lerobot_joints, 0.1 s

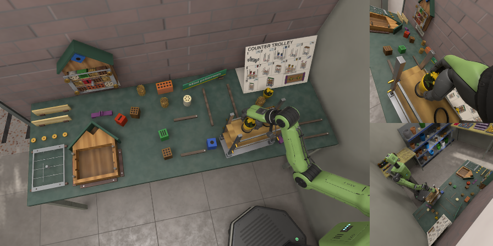R joints 37 -7 99 -100 -7, 614 -96 335, -1 2 -100, 99 16 0, 45, tips 15 17 124, 24 77 126, 6 76 125, -10 38 60. Torso joints 815. Base. Camera 425 391 1381, 32 -22 -92, -58 -82 -1
{"j1.pos": 36.9, "j2.pos": -6.7, "j3.pos": 99.0, "j4.pos": -99.6, "j5.pos": -6.8, "grip.pos": 47, "thumb_x.pos": 15.3, "thumb_y.pos": 16.7, "thumb_z.pos": 124.2, "index_x.pos": 23.6, "index_y.pos": 76.6, "index_z.pos": 125.7, "middle_x.pos": 6.1, "middle_y.pos": 76.4, "middle_z.pos": 125.3, "ring_x.pos": -10.1, "ring_y.pos": 37.7, "ring_z.pos": 60.0, "t1.pos": 815.4, "forward.pos": 0.0, "left.pos": 0.0, "turn_left.pos": 0.0}

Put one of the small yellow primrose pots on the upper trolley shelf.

{"j1.pos": 35.5, "j2.pos": -6.7, "j3.pos": 98.5, "j4.pos": -97.6, "j5.pos": -7.0, "grip.pos": 31, "thumb_x.pos": 15.2, "thumb_y.pos": 26.2, "thumb_z.pos": 123.2, "index_x.pos": 22.9, "index_y.pos": 70.8, "index_z.pos": 125.1, "middle_x.pos": 6.1, "middle_y.pos": 72.3, "middle_z.pos": 124.5, "ring_x.pos": -10.1, "ring_y.pos": 37.6, "ring_z.pos": 60.1, "t1.pos": 815.5, "forward.pos": -0.1, "left.pos": 0.0, "turn_left.pos": 0.0}
